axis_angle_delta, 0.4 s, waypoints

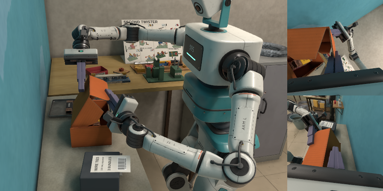R 576 22 186, 1 79 -62, 100 -2 0, 0. L 478 51 174, 28 -95 13, -42 0 91, 2. Base. Camera 532 988 610, -18 -89 -43, -98 18 4

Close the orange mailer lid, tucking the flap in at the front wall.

right position: -0.3 0.5 -0.1; rotation: 0.00 0.00 1.00 1.0
left position: 0.0 0.0 0.1; rotation: -0.88 -0.37 -0.30 0.5; gripper: 2.2
